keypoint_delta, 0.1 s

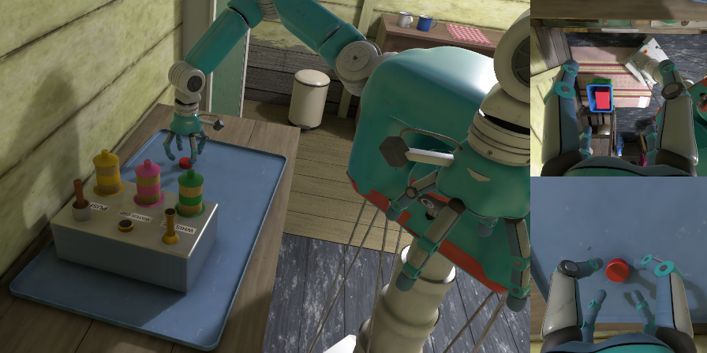R -140 636 992, 0 100 0, -85 0 -52, 59, tips 0 -36 123, 36 0 123, 0 36 123, -36 0 123. L 227 297 325, 0 100 0, -61 0 80, 126, tips 0 73 123, 73 0 123, 0 -73 123, -73 0 123. Base. Camera 679, 7 57 82, 99 -12 0

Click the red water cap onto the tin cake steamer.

R500504500496500497506500504t500505500i495500500m500495500r506500500 L500500500 B500500500
